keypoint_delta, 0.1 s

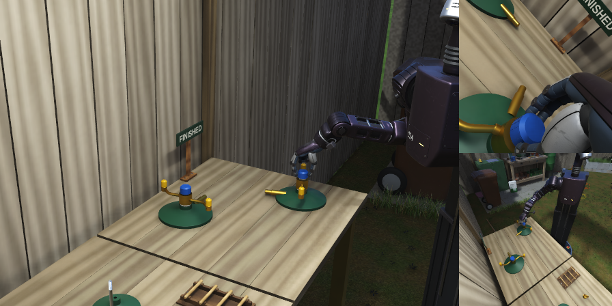R 264 749 1668, 0 100 -1, -95 0 32, 28, tips 12 20 104, 20 60 105, 5 61 105, -8 34 50, -18 34 45. Base. Camera 849, 1 38 92, 100 -3 0

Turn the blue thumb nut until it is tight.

R500499499503501501494500502t500498500i500502500m500502500r500500501l500500501 B500500500
